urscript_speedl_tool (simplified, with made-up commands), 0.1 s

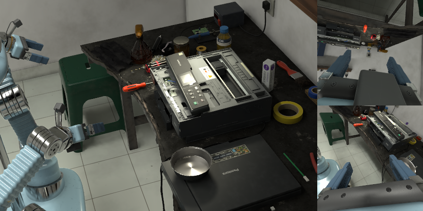R -298 1033 1211, 36 52 77, 90 -40 -16, 94. L -529 1034 1694, 75 57 32, -37 -3 93, 94. Camera 1298, -4 62 79, 100 7 0

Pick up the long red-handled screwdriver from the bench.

right: speedl(in_tool([0.000, -0.001, 0.003, 0.00, 0.00, 0.00]), a=5)
right: rq_move(0)
left: speedl(in_tool([0.003, 0.004, 0.002, 0.00, 0.00, 0.00]), a=5)
left: rq_move(0)
